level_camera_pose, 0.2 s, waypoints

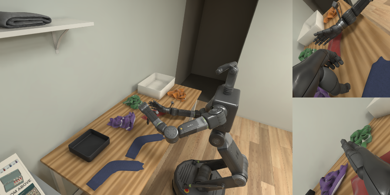R 103 936 1401, -91 -1 -42, -42 -3 91, 30, tips 56 104 74, 27 143 97, 4 153 102, -18 145 97, -40 123 85. L 76 919 1179, 0 100 0, -41 0 -91, 54, tips 15 -12 124, 21 -81 125, 4 -82 125, -13 -82 122, -28 -84 110. Base. Camera 1052, 2 50 86, 100 -5 0
R526734600409499458458497591030t500500500i500500500m500500500r500500500l500500500 L519730545500600500459500409054t500500500i500500500m500500500r500500500l500500500 B500500500

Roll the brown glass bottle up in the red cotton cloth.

R532734593409499458458497591030r501500501l500499500 L519730545500600500459500409055l500501500
